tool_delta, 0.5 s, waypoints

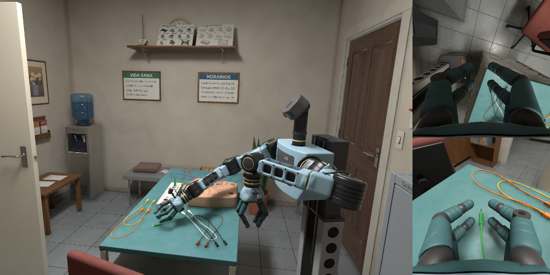R -218 643 1220, -79 49 -37, -43 0 90, 23, tips 18 -20 131, 19 20 131, -19 20 131, -19 -20 131. L 176 483 890, 1 99 -10, -99 0 -12, 23, tips 19 19 131, 19 -20 131, -19 -20 131, -19 19 131. Base. Camera 693, 0 19 98, 100 -2 0

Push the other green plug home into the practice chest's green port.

R480500516499509501501t500500500i500500500m500500500r500500500 L500500500500500500501t500501500i500500500m500500500r500501499 B500500500
